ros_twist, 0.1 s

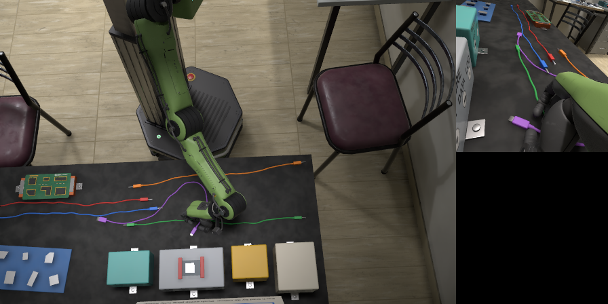R 367 -597 3, 1 -35 -94, -99 10 -4, 11, tips 17 28 106, 18 65 107, 6 43 74, -10 40 65. Base. Camera 619 -836 1471, -17 33 -93, 92 40 -2

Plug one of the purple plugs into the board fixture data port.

twist: {linear: {x: 0.000, y: 0.000, z: -0.016}, angular: {x: 0.04, y: -0.04, z: 0.00}}
gripper: {position: 0.012}
thumb: {thumb_x: 0.000, thumb_y: 0.000, thumb_z: 0.000}
index: {index_x: 0.000, index_y: 0.000, index_z: 0.000}
middle: {middle_x: 0.000, middle_y: 0.000, middle_z: 0.000}
ring: {ring_x: 0.000, ring_y: 0.000, ring_z: 0.000}
cmd_vel: {linear: {x: 0.000, y: 0.000}, angular: {z: 0.00}}
